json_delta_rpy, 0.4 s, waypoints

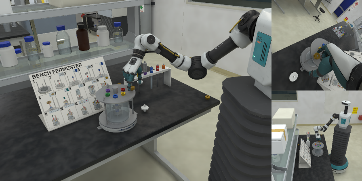R 516 -294 192, 0 0 -100, 64 77 0, 53, tips 15 0 124, 15 93 125, 6 43 74, -10 40 66, -22 39 59. Base. Camera 567 758 710, -5 -88 -46, -100 7 -4

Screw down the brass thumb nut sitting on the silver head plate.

{"arm": {"position": {"x": -0.6, "y": -8.0, "z": 0.0}, "rotation": {"roll": 0.1, "pitch": 0.2, "yaw": 0.1}, "grip": 0.56, "thumb": {"thumb_x": 0.1, "thumb_y": -0.4, "thumb_z": -0.1}, "index": {"index_x": -0.2, "index_y": 0.4, "index_z": -0.4}, "middle": {"middle_x": 0.0, "middle_y": 0.0, "middle_z": 0.1}, "ring": {"ring_x": 0.0, "ring_y": 0.0, "ring_z": -0.1}, "little": {"little_x": 0.4, "little_y": 0.2, "little_z": 0.0}}, "base": {"forward": -0.4, "left": 0.2, "turn_left": 0.0}}
